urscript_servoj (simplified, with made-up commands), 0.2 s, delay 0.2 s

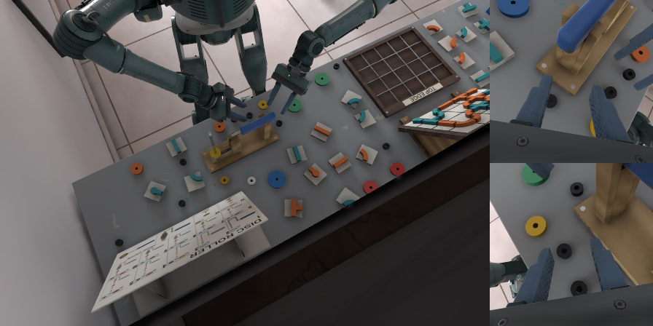R joints 119 24 -141 120 -68 1 -13, 392 10 59, 12 69 -71, 99 -17 0, 42. L joints 86 65 -98 134 -120 42 31, 416 118 94, 46 -54 -70, -75 -66 1, 43. Torso joints 295. Base. Camera 897 -70 981, -34 5 -94, 21 98 -2
right: servoj([2.0722, 0.4200, -2.4562, 2.0876, -1.1867, 0.0204, -0.2348])
right: rq_move(158)
left: servoj([1.5080, 1.1405, -1.7021, 2.3404, -2.0887, 0.7262, 0.5455])
left: rq_move(156)
set_torso([0.295])
set_base([0.000, 0.000, 0.0000])

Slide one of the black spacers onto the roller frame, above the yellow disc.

right: servoj([2.1414, 0.2311, -2.5464, 2.0930, -1.1004, -0.1470, -0.1890])
left: servoj([1.4761, 1.1260, -1.8008, 2.2088, -1.9866, 0.5671, 0.2741])
set_torso([0.296])
set_base([0.000, 0.000, 0.0001])
